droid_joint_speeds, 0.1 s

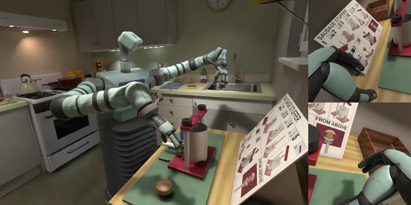R joints 77 61 -53 88 88 -77 83, 644 -211 166, 5 30 -95, 99 -17 0, 70, tips 12 -2 104, 17 80 105, 4 80 105. L joints 80 92 -54 97 141 -75 28, 509 301 261, -15 -31 -94, -91 42 0, 39, tips 13 -13 104, 18 -65 106, 4 -65 105. Torso joints 225. Base. Camera 976 -551 448, -74 61 -28, 65 76 -6

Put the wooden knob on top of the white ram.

[-0.12, -0.10, -0.17, -0.26, -0.21, 0.00, -0.82, 0.14, 0.000, 0.000, 0.000, 0.000, 0.000, 0.000, 0.000, 0.000, 0.000, 0.00, 0.00, 0.00, 0.00, 0.00, 0.00, 0.00, 0.51, 0.000, 0.000, 0.000, 0.000, 0.000, 0.000, 0.000, 0.000, 0.000, 0.000, 0.000, 0.000, 0.00]
